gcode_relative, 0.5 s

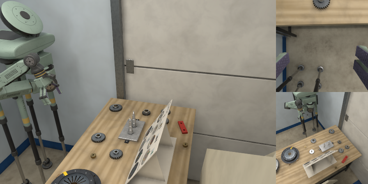R 438 -182 251, 35 6 -94, 7 -100 -3, 112. Base. Camera 1316 -1100 925, -32 82 -48, 93 36 -2

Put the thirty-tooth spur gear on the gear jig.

G91 G1 X50.2 Y89.8 Z-43.0 A-0.6 B0.6 C5.1 S95.3
